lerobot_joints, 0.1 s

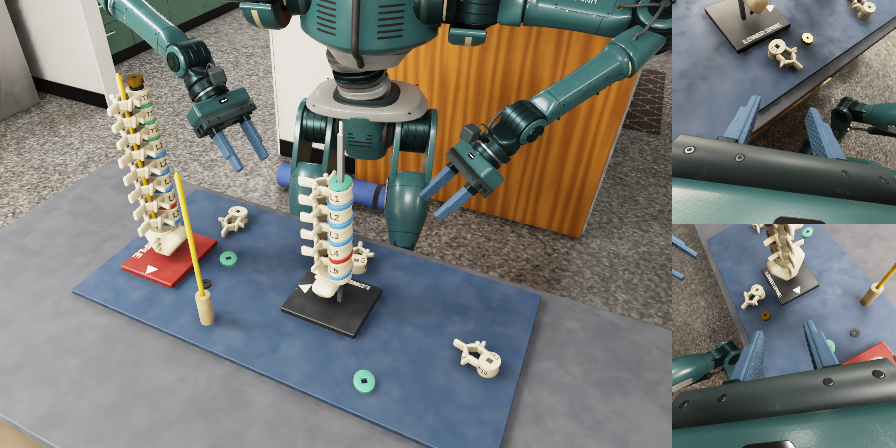R joints 108 65 -123 129 -98 27 4, 419 -132 197, 37 62 -69, 87 -50 1, 46. L joints 92 83 -125 131 -98 21 -19, 356 200 113, 35 -62 -70, -87 -49 0, 55. Torso joints 382. Base. Camera 1195 220 701, -77 -19 -61, -24 97 0
{"right_j1.pos": 108.2, "right_j2.pos": 65.5, "right_j3.pos": -122.9, "right_j4.pos": 128.7, "right_j5.pos": -98.0, "right_j6.pos": 26.6, "right_j7.pos": 4.1, "right_grip.pos": 42, "left_j1.pos": 92.0, "left_j2.pos": 82.7, "left_j3.pos": -124.6, "left_j4.pos": 131.0, "left_j5.pos": -97.5, "left_j6.pos": 20.9, "left_j7.pos": -19.1, "left_grip.pos": 50, "t1.pos": 381.9, "forward.pos": 0.0, "left.pos": 0.0, "turn_left.pos": 0.0}

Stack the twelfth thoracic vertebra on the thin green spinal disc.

{"right_j1.pos": 108.2, "right_j2.pos": 65.6, "right_j3.pos": -122.9, "right_j4.pos": 128.8, "right_j5.pos": -98.0, "right_j6.pos": 26.6, "right_j7.pos": 4.1, "right_grip.pos": 42, "left_j1.pos": 92.0, "left_j2.pos": 82.8, "left_j3.pos": -124.6, "left_j4.pos": 131.1, "left_j5.pos": -97.9, "left_j6.pos": 20.9, "left_j7.pos": -18.8, "left_grip.pos": 50, "t1.pos": 381.9, "forward.pos": 9.5, "left.pos": 29.3, "turn_left.pos": -5.0}
